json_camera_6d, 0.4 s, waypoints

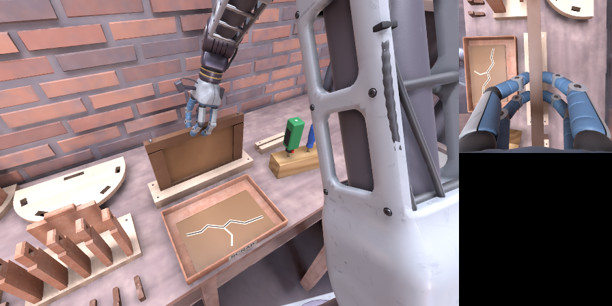R -98 -71 627, -29 82 48, -50 -56 65, 13, tips 18 -14 146, 18 16 147, -18 16 146, -18 -13 146. Base. Head -12 41. Camera 581, 0 -75 -66
{"arm": {"position": [-0.098, -0.071, 0.627], "rotation": [-0.813, 0.052, -0.580, -0.504, -0.564, 0.655], "gripper": 0.013, "thumb": [0.018, -0.014, 0.146], "index": [0.018, 0.016, 0.147], "middle": [-0.018, 0.016, 0.146], "ring": [-0.018, -0.013, 0.146]}, "base": [0.000, 0.000, 0.000], "head": [-0.208, 0.720]}

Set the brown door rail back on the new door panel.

{"arm": {"position": [-0.098, -0.068, 0.629], "rotation": [-0.813, 0.053, -0.580, -0.504, -0.564, 0.654], "gripper": 0.000, "thumb": [0.018, 0.007, 0.136], "index": [0.018, -0.015, 0.130], "middle": [-0.018, -0.012, 0.131], "ring": [-0.018, 0.015, 0.130]}, "base": [0.000, 0.000, 0.000], "head": [-0.206, 0.719]}
